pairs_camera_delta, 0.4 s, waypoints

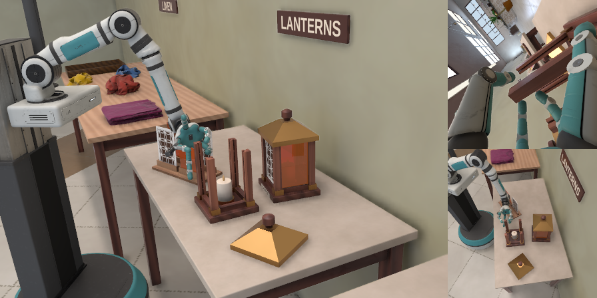R -85 -5 1491, 34 38 -86, 94 -20 29, 52, tips 0 -34 146, 110 -36 132, 20 27 147, -20 27 147, -111 -36 131. Base. Camera 730, -7 -93 -36

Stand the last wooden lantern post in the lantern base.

position x=+10 y=-32 z=-8 grip=+1 thumb thumb_x=+0 thumb_y=-1 thumb_z=+0 index index_x=+3 index_y=-1 index_z=-3 middle middle_x=+1 middle_y=+1 middle_z=+0 ring ring_x=+0 ring_y=+0 ring_z=+0 little little_x=-2 little_y=-1 little_z=-1 | base forward=+0 left=+0 turn_left=+0.0
